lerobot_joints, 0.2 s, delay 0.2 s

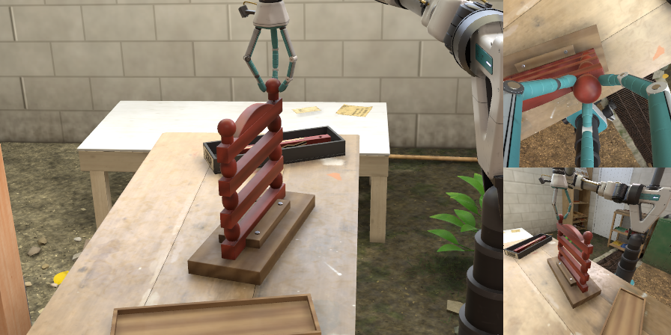R joints 117 73 -93 121 106 -103 -152, 468 -370 1057, 0 0 -100, -93 -37 0, 34, tips 0 -23 200, 20 12 200, -20 12 200. Torso joints 321. Base. Camera 494 1457 1612, 2 -92 -39, -100 0 -4
{"j1.pos": 116.5, "j2.pos": 73.5, "j3.pos": -92.9, "j4.pos": 121.2, "j5.pos": 105.6, "j6.pos": -103.2, "j7.pos": -152.2, "grip.pos": 19, "thumb_x.pos": 0.0, "thumb_y.pos": -23.0, "thumb_z.pos": 200.2, "index_x.pos": 20.3, "index_y.pos": 12.1, "index_z.pos": 200.3, "middle_x.pos": -20.1, "middle_y.pos": 11.7, "middle_z.pos": 199.9, "t1.pos": 320.6, "forward.pos": 0.0, "left.pos": 0.0, "turn_left.pos": 0.0}

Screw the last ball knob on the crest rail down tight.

{"j1.pos": 116.5, "j2.pos": 73.5, "j3.pos": -92.9, "j4.pos": 121.2, "j5.pos": 105.7, "j6.pos": -103.2, "j7.pos": -150.1, "grip.pos": 9, "thumb_x.pos": 0.0, "thumb_y.pos": 6.0, "thumb_z.pos": 188.0, "index_x.pos": -15.7, "index_y.pos": -9.6, "index_z.pos": 182.5, "middle_x.pos": 14.3, "middle_y.pos": -8.5, "middle_z.pos": 183.0, "t1.pos": 320.6, "forward.pos": -0.1, "left.pos": 0.0, "turn_left.pos": 0.0}
